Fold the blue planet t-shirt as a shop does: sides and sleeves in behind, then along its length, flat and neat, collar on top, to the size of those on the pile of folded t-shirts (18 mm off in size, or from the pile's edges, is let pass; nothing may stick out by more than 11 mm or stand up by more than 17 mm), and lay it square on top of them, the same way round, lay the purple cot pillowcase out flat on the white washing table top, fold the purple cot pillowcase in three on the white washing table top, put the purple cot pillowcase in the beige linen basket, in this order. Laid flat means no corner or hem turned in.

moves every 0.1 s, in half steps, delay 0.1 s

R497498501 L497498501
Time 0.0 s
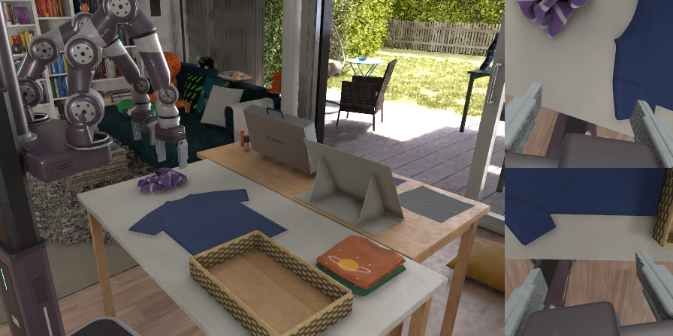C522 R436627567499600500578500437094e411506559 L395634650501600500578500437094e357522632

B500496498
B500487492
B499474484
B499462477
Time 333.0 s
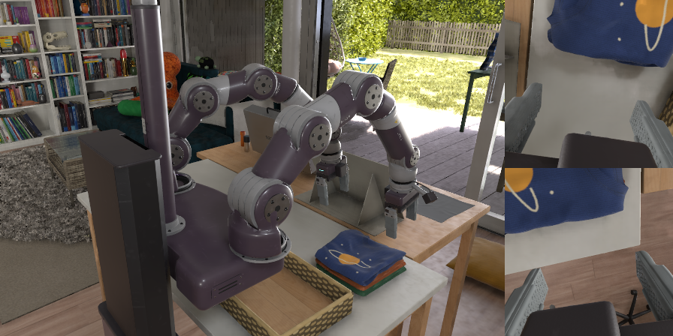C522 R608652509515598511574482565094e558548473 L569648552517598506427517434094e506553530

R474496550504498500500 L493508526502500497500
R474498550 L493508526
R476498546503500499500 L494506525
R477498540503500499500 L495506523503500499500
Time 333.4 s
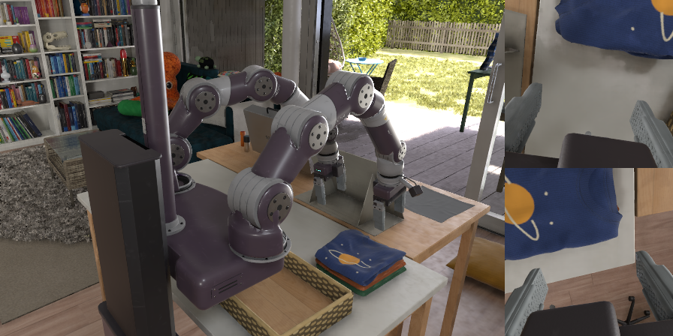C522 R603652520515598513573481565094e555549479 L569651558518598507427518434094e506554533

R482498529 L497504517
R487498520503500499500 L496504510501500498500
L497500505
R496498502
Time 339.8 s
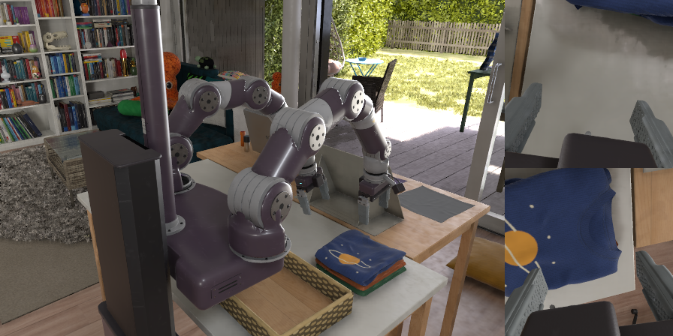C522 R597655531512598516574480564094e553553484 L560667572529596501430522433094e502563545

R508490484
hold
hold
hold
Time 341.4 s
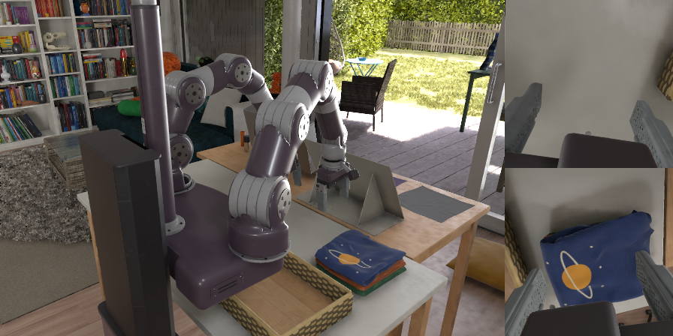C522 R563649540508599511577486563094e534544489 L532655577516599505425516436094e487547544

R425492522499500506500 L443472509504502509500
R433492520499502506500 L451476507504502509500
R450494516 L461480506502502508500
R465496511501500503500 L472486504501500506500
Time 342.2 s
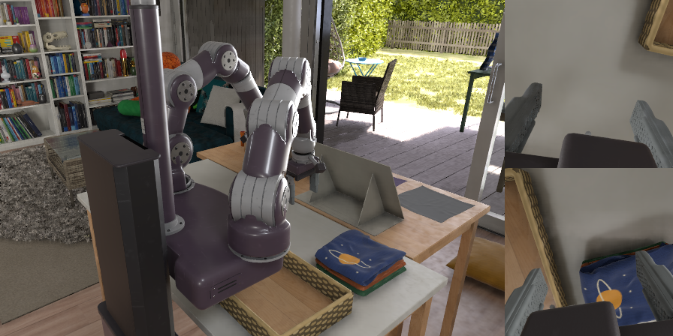C522 R542647547504599510578491562094e524543493 L516647580508599507423511438094e479539543

hold
hold
R502498497 L500498496
hold
hold
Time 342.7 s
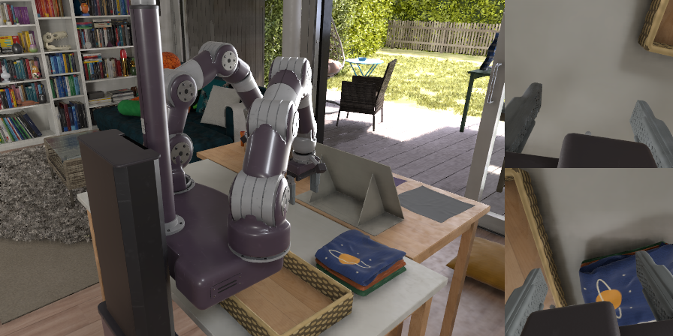C522 R543647547504599510578491562094e524543493 L516647580508599507423511438094e479539543

hold
B500501500
B500505500
B499511500
B498518500
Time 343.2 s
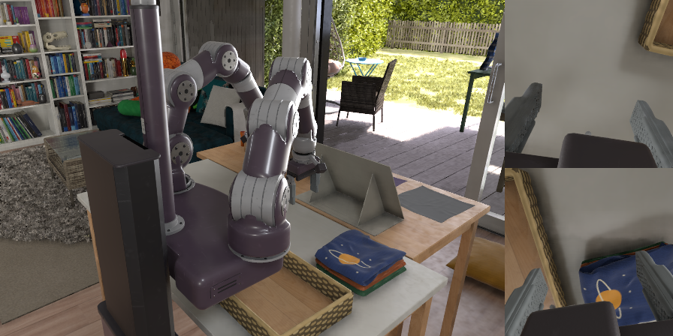C522 R542647547504599510578491562094e524543493 L516647580508599508423511438094e478539543

R494498501500500500500 B498524500
B498529500
B497534500
B496539500
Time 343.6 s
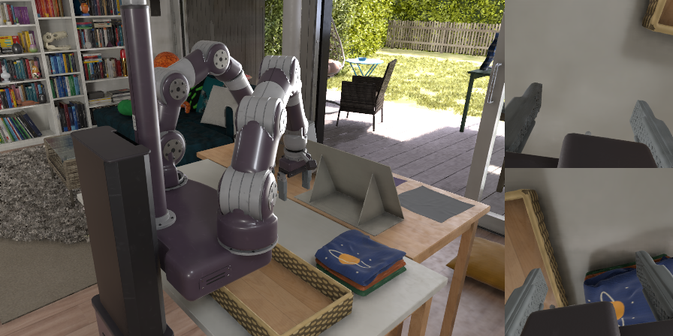C522 R535647555503599510578491562094e517543500 L509647588508599508423511438094e471539550

B496544500
B496549500
B495554500
B495557500
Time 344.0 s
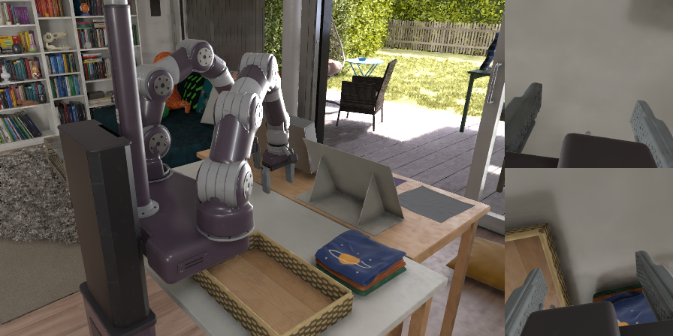C522 R522647568503599510578491562094e504543514 L495647602508599508422511438094e458539564

B495560500
B494563500
B494565500
B494567500
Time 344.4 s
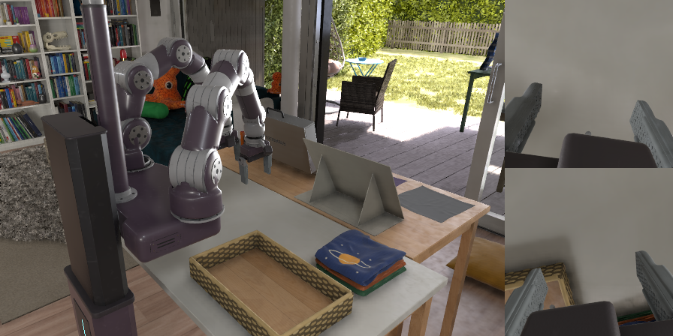C522 R503647588503599510578491562094e485543534 L477647621508599507422511438094e439539584

B494569500
B494570500
B493570500
B493570500
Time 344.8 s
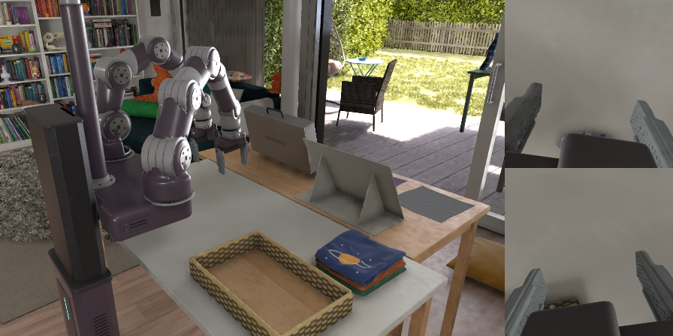C522 R479647613503599510578491562094e458543561 L453647646508599507422511438094e413539611

B494569500
B494568500
B494566500
B494564500
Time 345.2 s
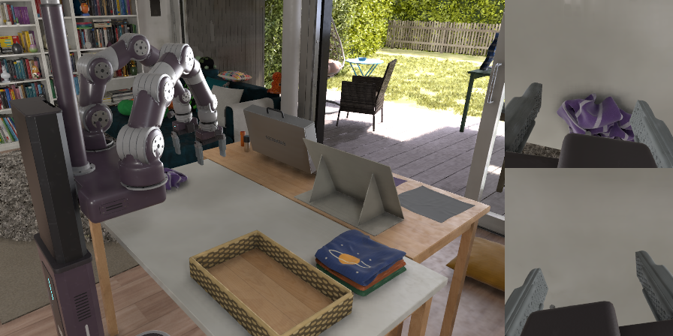C522 R460647632503599510578491562094e442543578 L434647665508599507423511438094e397539628

B495562500
B495559500
B495555500
B495551500
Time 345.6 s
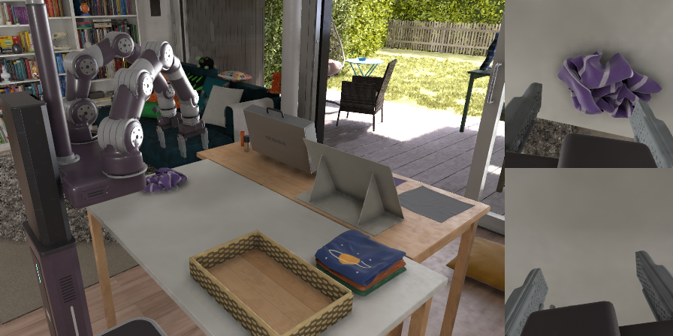C522 R441647652503599510578491562094e423543598 L414647685508599507423511438094e377539648

B496546500
B496541500
B497537500
B497532500
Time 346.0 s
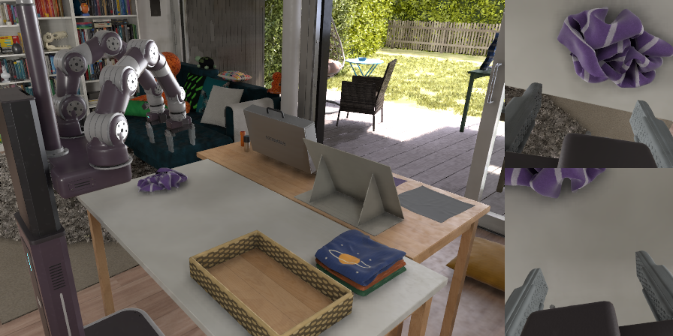C522 R426647667504599510578491562094e409543612 L400647700508599507423511438094e363539663

B498526500
B498520500
B499514500
B499508500
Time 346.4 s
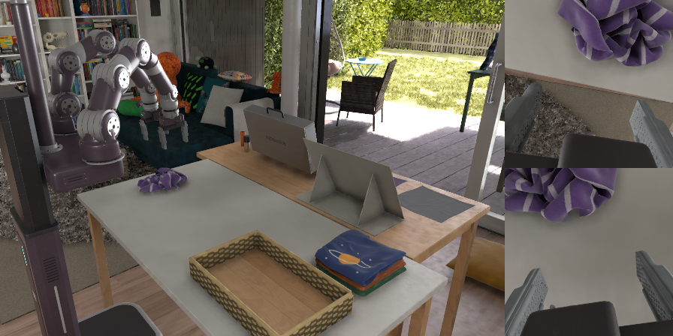C522 R418647676504599510578491562094e400543621 L391647709508599507423511438094e355539671

hold
hold
hold
hold
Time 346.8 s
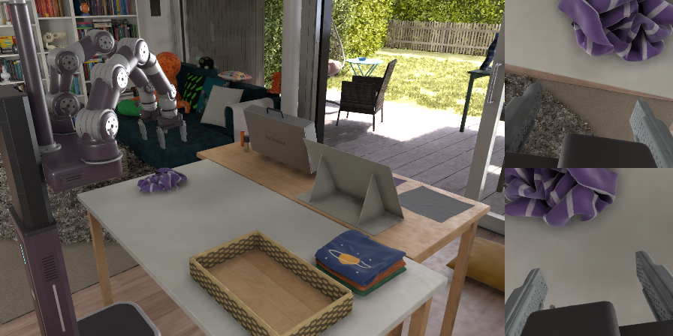C522 R417647677503599510578491562094e399543623 L390647710508599507422511438094e353539673

hold
R502504504500496500500 L497504498500504500497
R508510510500494500492 L496512495500510500492
R514516518498490499500 L495520492501516498500
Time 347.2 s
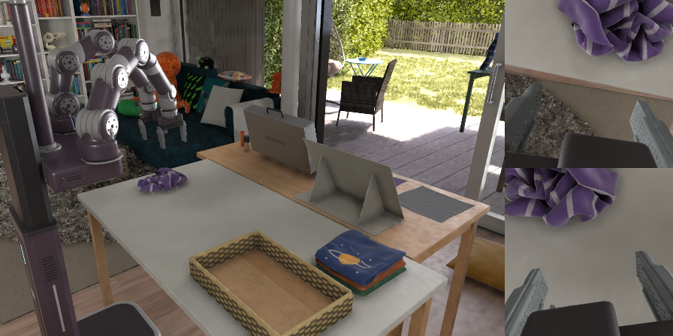C522 R417648678503599510577491563094e399544623 L390648710508599507422511439090e353540673

R517520525499486497487 L494524491501520498493
R519524531499484497500 L491530492501524498500
R521526534501484498493 L489534491499528497493
R523528535501482498500 L489534491499528497500
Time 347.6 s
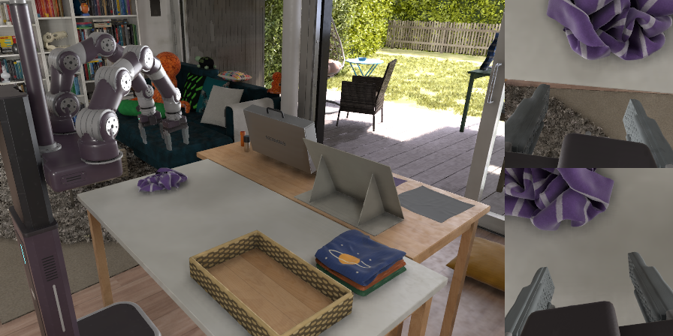C522 R421652683503600509570491571079e401551628 L389654709510599506413512451079e354542675

R524528534499482497493 L490534489501526498493
R522528533499482497500 L490534489501526498500
R522528533501482498493 L490534489500528500493
R524528534501482498500 L489532491500528500500
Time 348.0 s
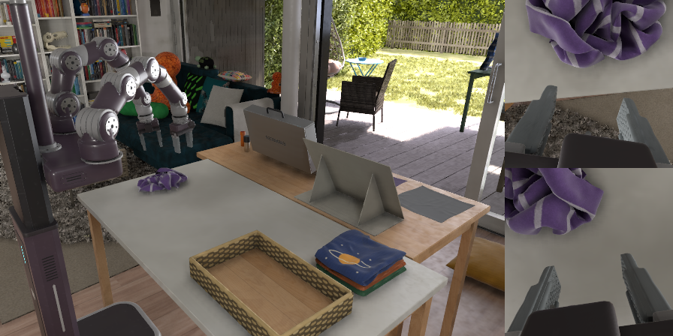C522 R426659692503600508560492580065e404561634 L387662708512599504405513471065e354547678

R524526534499482497495 L489532491499526497495
R522524533500484496500 L490532489499524497500
R518522528502486497497 L492528490501522498497
R515518521501488498500 L493520493501518498500
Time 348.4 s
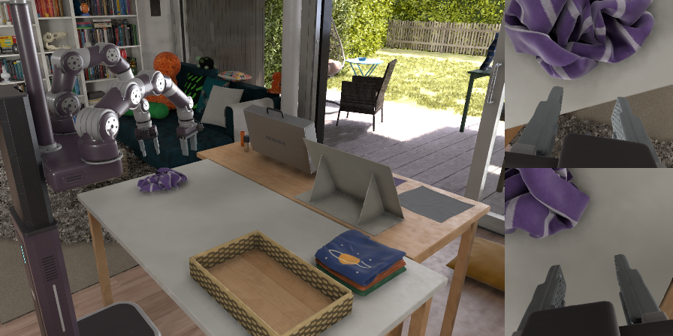C522 R431665700503600507548492587053e407575638 L385670706513599501401513491053e355553680

R510512514501492498500 L494512494501512498500
R505504508 L499506494
hold
L499498497
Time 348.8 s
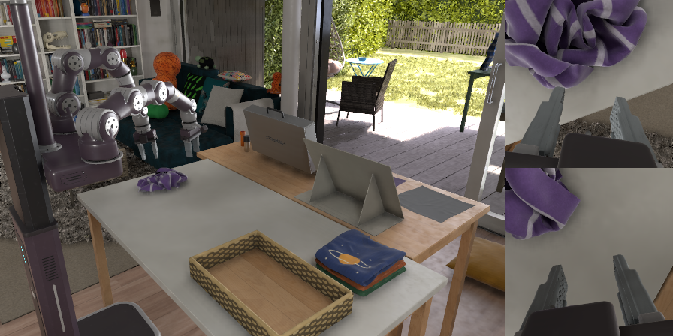C522 R433668704504600508543491590050e408583640 L384674705514599500401514500050e355556681

hold
hold
L498506499499502502500
L494514501501504503503
L493524503501504506500
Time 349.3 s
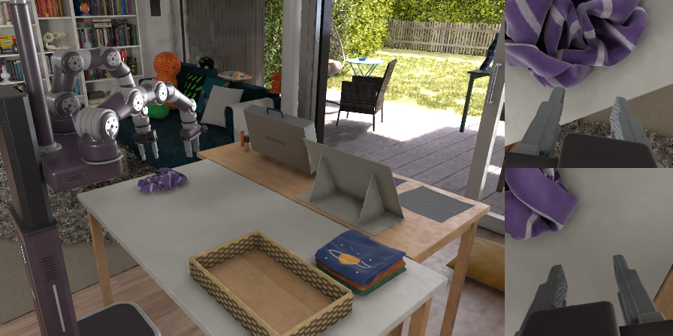C522 R433668704504600508543491590050e408583640 L383675706513599499401513501050e355557682

L494532506501504506500
L494538506500504507500
L492542505500506507503
L494544501501506506500
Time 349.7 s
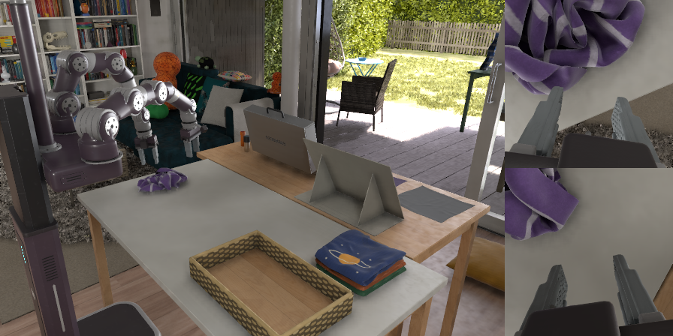C522 R433668704504600508543491590050e408583640 L382683707508600499400508505056e359564686

R499498494 L497544498501504506500
L498544496501502506500
L498544496502500504500
R499498497 L498540499
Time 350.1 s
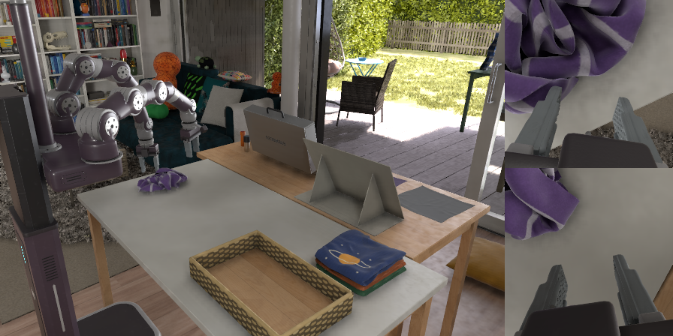C522 R433668703504600508543491590050e408582640 L381692708504600499400504507056e361571688

L498534499502500501500
L499526497
L501518498502500501500
L499508497
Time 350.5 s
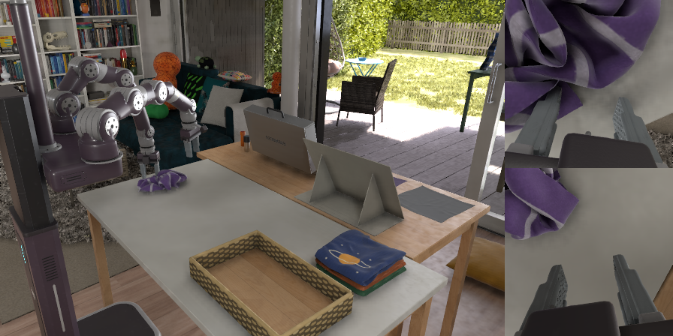C522 R433669704504600508543491590050e408582640 L381700708503600499400503507056e363578689

hold
hold
hold
L505504496498500499488
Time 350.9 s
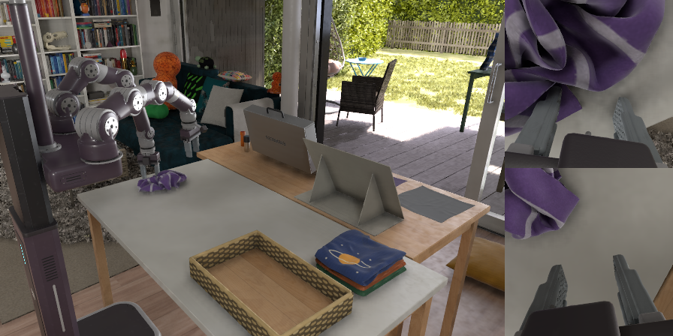C522 R433668703504600508543491590050e408583640 L382701708503600500400503507056e364579689

L509504496499500497477
L514504497500500496500
L513504494499500497491
L515504495499500494500
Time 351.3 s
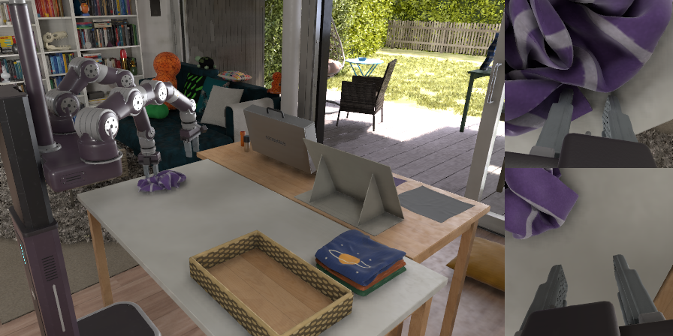C522 R433668704504600508543491590050e408583640 L383701708504600500400504507034e364579689

L513504494499500494491
L515504495498500492500
L515504495498500492492
L515504495499500494492
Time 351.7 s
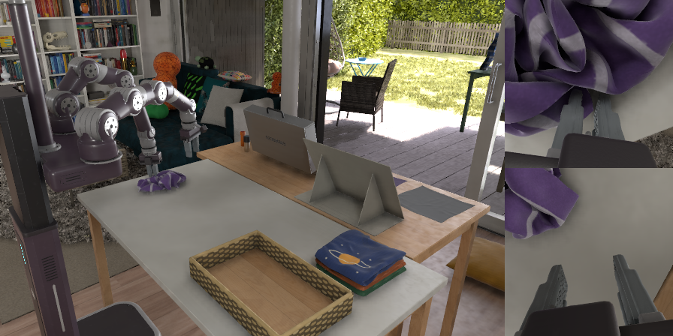C522 R433668703504600508543491590050e408583640 L385701708508600500401508507016e363580688

L513504494499500497495
L509504496
L505504496
hold
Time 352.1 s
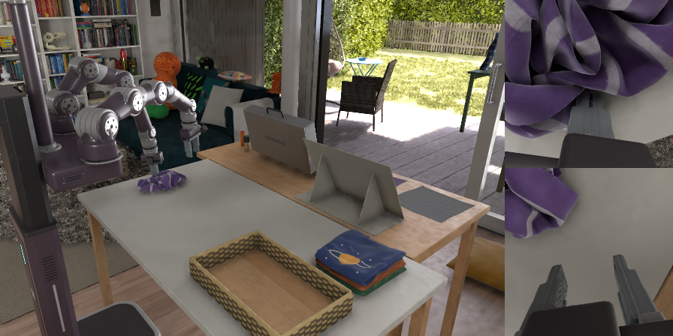C522 R433668703504600508543491590050e408583640 L388701707510599500401510507002e364580688

L500504496
hold
hold
L499496497
L498488496
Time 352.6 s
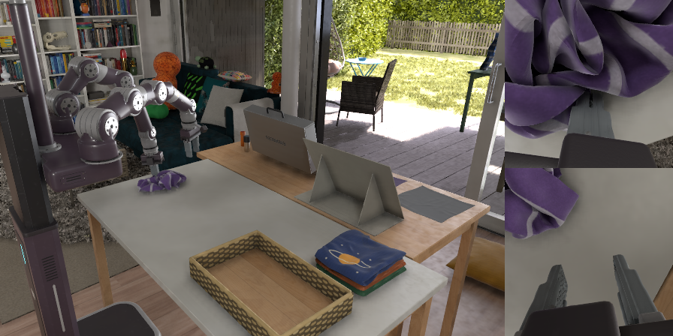C522 R433668703504600508543491590050e408583640 L388701707511599500401511507002e364580687

L498474496
L497464498
L497462498
L498464499
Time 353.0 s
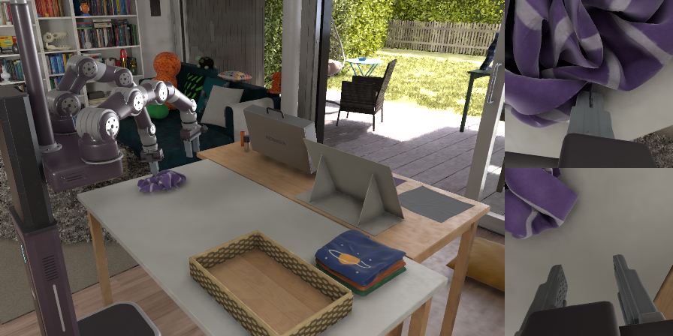C522 R433669704504600508543491590050e408582640 L388696707511599499401511507002e363576687

L498472499
L498480499
L499488497
hold
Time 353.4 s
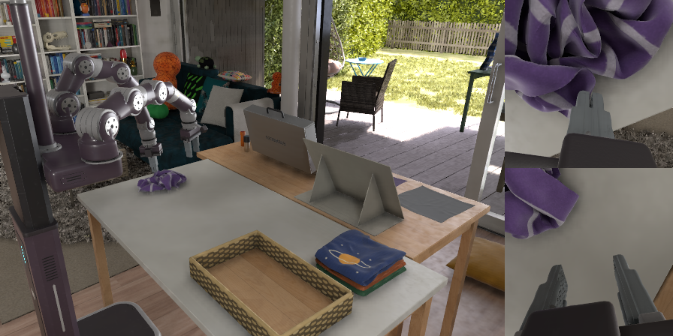C522 R433668704504600508543491590050e408582640 L387690708510599499401510507002e361571686

hold
hold
L497490498
L493478496500498500500
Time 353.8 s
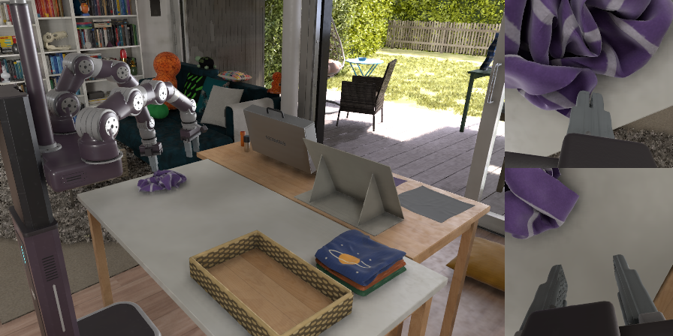C522 R433668704504600508543491590050e408582640 L387690708510599499401510507002e361570686

L491466492500496500500
L489458491500494500500
L488450490497494501500
L486446489497494501500
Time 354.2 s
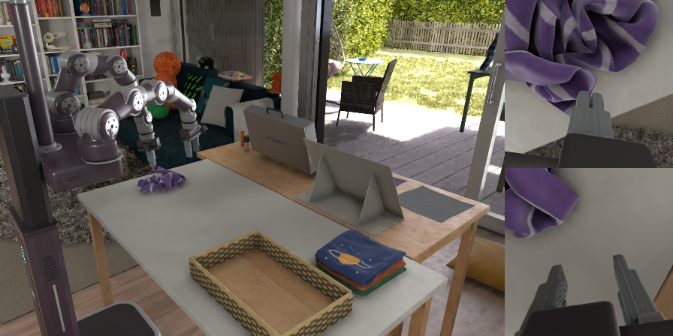C522 R433668704504600508543491590050e408582640 L385682706511599500401511503002e359564684

L486446489499492502500
L487446487499492502500
L485446483499492502500
L485446483497492501500
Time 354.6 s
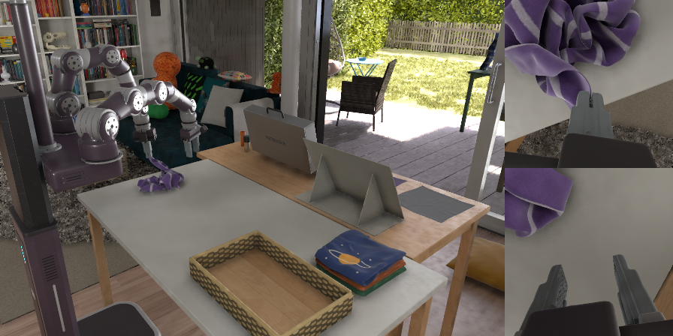C522 R433669704504600508543491590050e408582640 L382670704511599499401511498002e355553680

L486448482497492501500
L486448482499492502500
L486452482499494502500
L487458483499494502500
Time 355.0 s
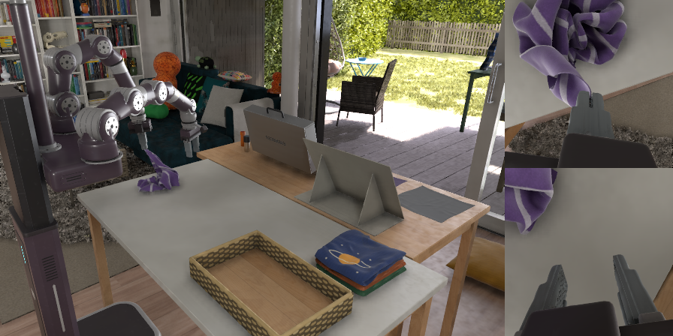C522 R433668704504600508543491590050e408583640 L379659700511599499401511492002e350544674

L490466486
L493476489498496499500
L495486492
hold
